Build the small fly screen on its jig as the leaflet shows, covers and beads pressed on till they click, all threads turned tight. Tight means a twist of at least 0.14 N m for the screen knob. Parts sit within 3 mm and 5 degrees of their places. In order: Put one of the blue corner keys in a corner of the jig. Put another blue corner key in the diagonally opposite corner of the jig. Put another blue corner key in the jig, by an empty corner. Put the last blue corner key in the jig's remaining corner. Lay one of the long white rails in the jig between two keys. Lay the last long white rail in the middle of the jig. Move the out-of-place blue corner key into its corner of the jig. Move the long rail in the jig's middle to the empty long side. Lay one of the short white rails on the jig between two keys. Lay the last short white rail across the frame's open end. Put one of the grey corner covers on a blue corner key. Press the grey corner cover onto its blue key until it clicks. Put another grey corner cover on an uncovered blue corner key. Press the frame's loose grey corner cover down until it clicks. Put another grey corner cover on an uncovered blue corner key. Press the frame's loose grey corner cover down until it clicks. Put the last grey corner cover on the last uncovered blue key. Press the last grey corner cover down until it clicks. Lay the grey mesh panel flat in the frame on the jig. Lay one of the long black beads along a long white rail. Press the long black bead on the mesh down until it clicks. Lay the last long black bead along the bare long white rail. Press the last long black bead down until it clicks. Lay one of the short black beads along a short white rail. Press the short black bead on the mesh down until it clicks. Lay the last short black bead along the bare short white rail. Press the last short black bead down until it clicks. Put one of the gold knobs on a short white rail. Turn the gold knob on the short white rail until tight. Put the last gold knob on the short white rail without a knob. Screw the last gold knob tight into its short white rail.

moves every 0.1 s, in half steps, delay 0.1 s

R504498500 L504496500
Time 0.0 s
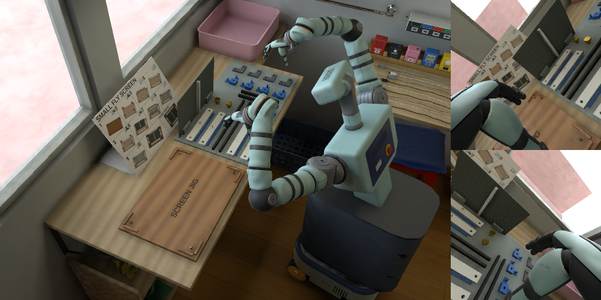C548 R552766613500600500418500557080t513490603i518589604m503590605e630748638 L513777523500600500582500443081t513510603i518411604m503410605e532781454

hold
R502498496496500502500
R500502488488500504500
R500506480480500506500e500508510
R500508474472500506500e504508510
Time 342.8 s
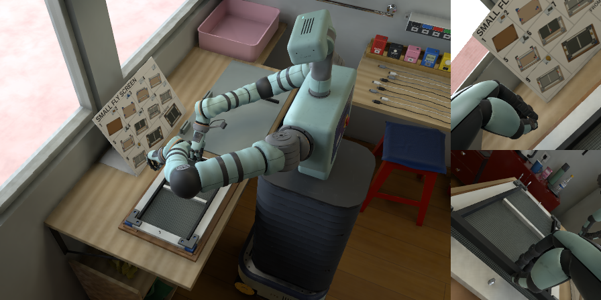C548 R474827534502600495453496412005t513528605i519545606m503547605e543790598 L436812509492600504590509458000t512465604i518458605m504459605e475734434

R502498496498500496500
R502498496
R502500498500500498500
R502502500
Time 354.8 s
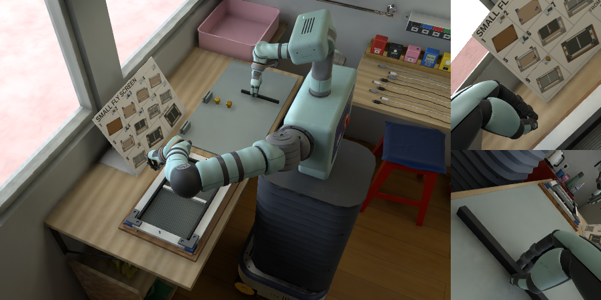C548 R536837642500600500463500407007t513527605i518547606m503547606e607775639 L437811510492600504590509458000t512465604i518458605m504459605e475734434

Rt501518493i499487495m500496497
R502484498t501517494
R500458496i499487495
R490440480m501495498
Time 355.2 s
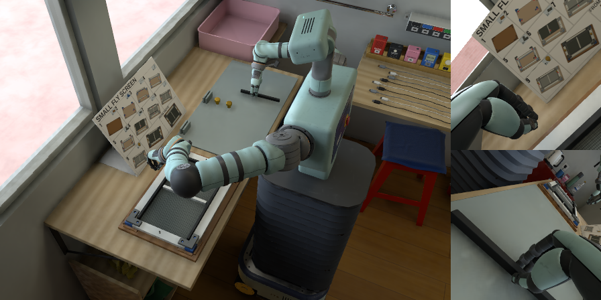C548 R536835642500600500463500407005t512529604i518546606m503547605e608774639 L437812510492600504590509458000t512465604i518458605m504459605e475734434

R474436452t503516494
R460448428
R452470414498500498500
R446486408
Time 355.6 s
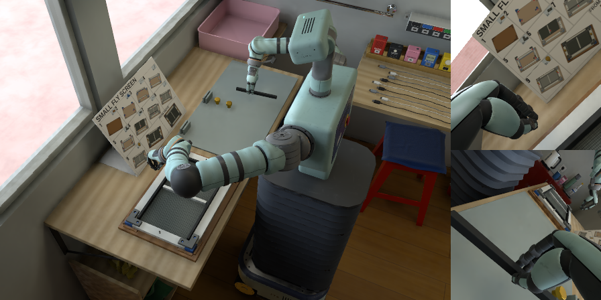C548 R529823630500600501463501407005t512529604i518546606m504547605e607769642 L437811510492600504590509458000t512465604i518458605m504459605e475734434

R446494406
R448496406
R448496406e442538482
R448496406
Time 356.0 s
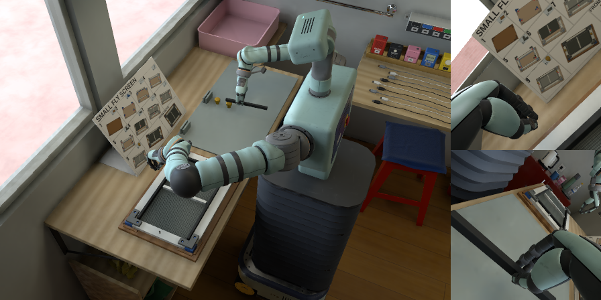C548 R517823610501600500463501407005t512529604i518546606m504547605e596774641 L436812510492600504590509458000t512465604i518458605m504459605e475734434

R446496406
R446496406
R448496406
R448496406
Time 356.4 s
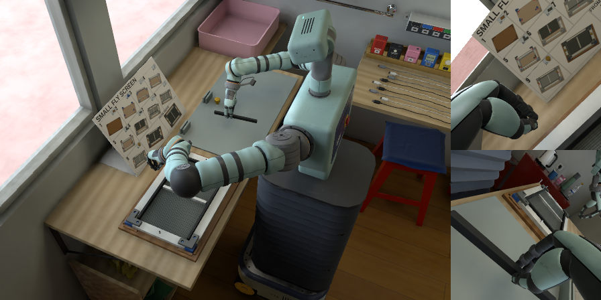C548 R506823592501600500463500407005t512529604i518546606m504547605e581781635 L437811510492600504590509458000t512465604i518458605m504459605e475734434

R448496406500502500500t504516495
R448494406e424520448
R448494408
R448496410
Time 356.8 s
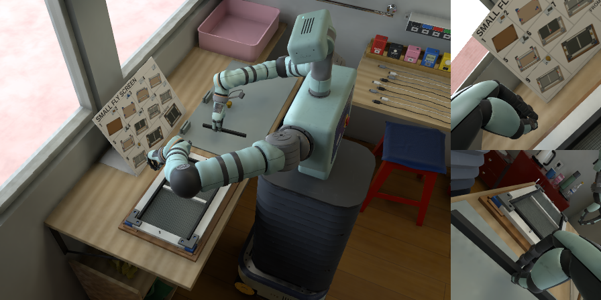C548 R493822569502600500462501407005t512529605i518546606m504547605e564785626 L436812510492600504590509458000t512465604i518458605m504459605e475734434

R450496414
R456496424498500500500
R466496438
R478496458
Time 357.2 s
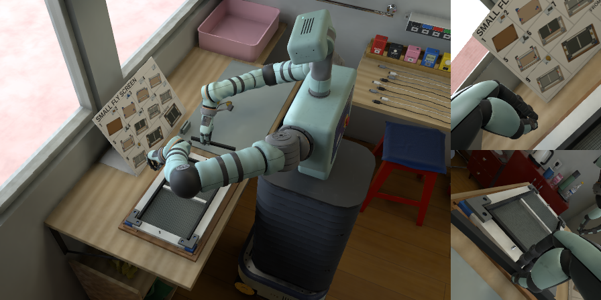C548 R482822551502600500463501407005t513529605i518546606m504547605e549785614 L436812509492600504590509458000t512465604i518458605m504459605e475734434

hold
R502498498
hold
R502498502
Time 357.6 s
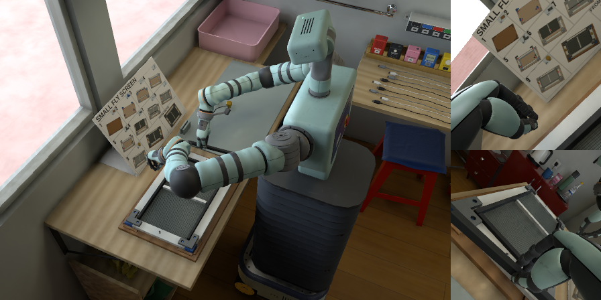C548 R480822547502600499463500407005t513529605i518546606m504547605e545785609 L436812509492600504590509458000t512465604i518458605m504459605e475734434

B500502500
B500509500
B500519500
B500530500
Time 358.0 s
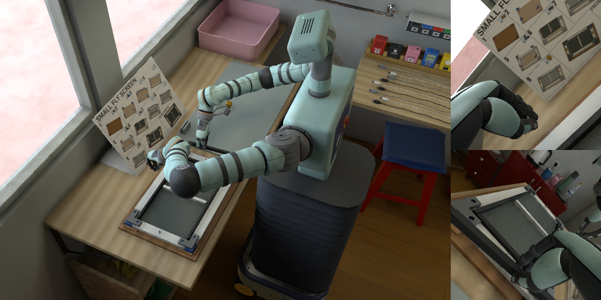C548 R479822545502600499463500407005t513529605i518546606m504547605e545785608 L436811508492600503590509458000t512465604i518458605m504459605e474734432

B500539500
B500547500
Rt504517494 B500554500
B499559500
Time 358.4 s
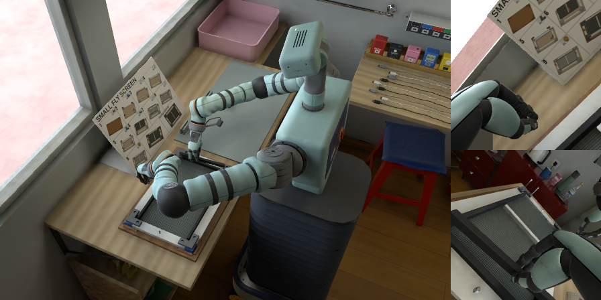C548 R472822531502600499463500407005t513529605i518546606m504547605e538785593 L429812493492600504590509458000t512465604i518458605m504459605e468734417

B499563500
B500566501
B500567501
B500566500
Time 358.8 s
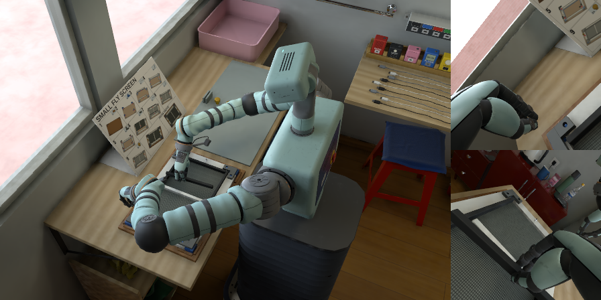C548 R460822502502600499463500407005t513529605i518546606m504547605e527785568 L417811465492600504590509458000t512465604i518458605m504459605e457734392

B500564500
B500560500
B499555500
B499547500
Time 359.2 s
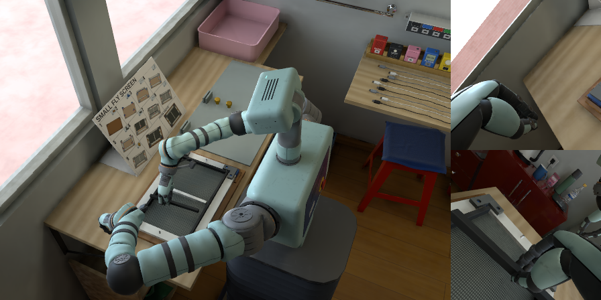C548 R449822479502600500463500407005t513529605i518546606m504547605e515785542 L406812442492600504590509458000t512465604i518458605m504459605e445734367

B500540500
B500531500
B500521500
B500511500
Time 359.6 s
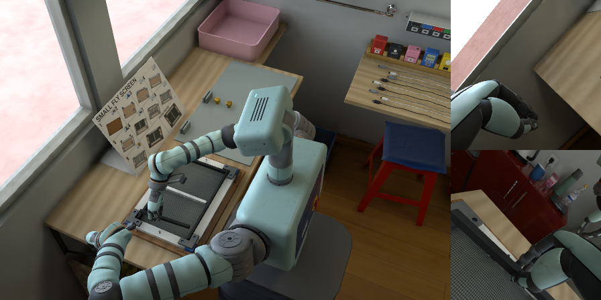C548 R441822461502600500463500407005t513529605i518546606m504547605e508785526 L398812424492600504590509458000t512465604i518458605m504459605e438734350

hold
hold
hold
hold
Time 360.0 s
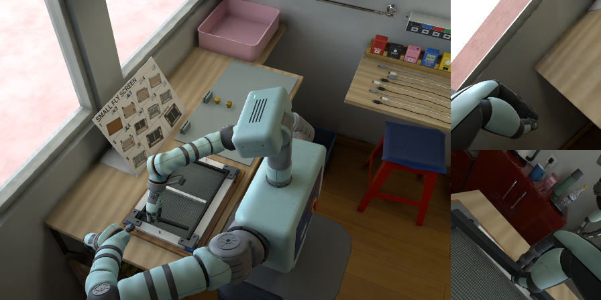C548 R441822461502600499463500407005t513529605i518546606m504547605e507785523 L398811424492600504590509458000t512465604i518458605m504459605e436734348

hold
hold
hold
hold
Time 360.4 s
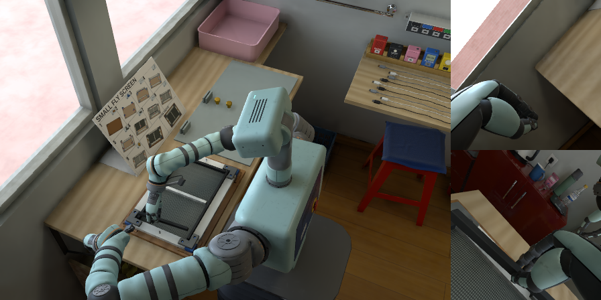C548 R441822460502600499463500407005t513529605i518546606m504547605e507785523 L398812423492600504590509458000t512465604i518458605m504459605e437734347

hold
R502508502496508500500
R498518500494514502500
R498520500494512502500
